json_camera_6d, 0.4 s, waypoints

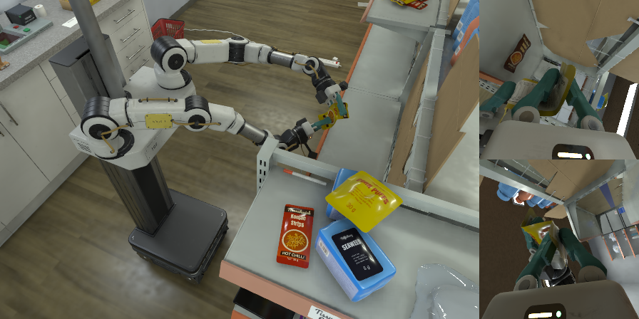R 304 -132 1137, 90 -45 1, 10 23 97, 1. L 342 -156 1095, 43 87 -25, 13 -34 -93, 1. Camera 961, -4 -63 -77
{"right": {"position": [0.304, -0.132, 1.137], "rotation": [0.433, 0.867, -0.248, 0.104, 0.225, 0.969], "gripper": 0.001}, "left": {"position": [0.342, -0.156, 1.095], "rotation": [0.892, -0.373, 0.257, 0.129, -0.335, -0.933], "gripper": 0.001}}

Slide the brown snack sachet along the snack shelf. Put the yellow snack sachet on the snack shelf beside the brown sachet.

{"right": {"position": [0.304, -0.132, 1.137], "rotation": [0.433, 0.867, -0.248, 0.104, 0.225, 0.969], "gripper": 0.000}, "left": {"position": [0.342, -0.156, 1.095], "rotation": [0.892, -0.373, 0.257, 0.129, -0.336, -0.933], "gripper": 0.000}}
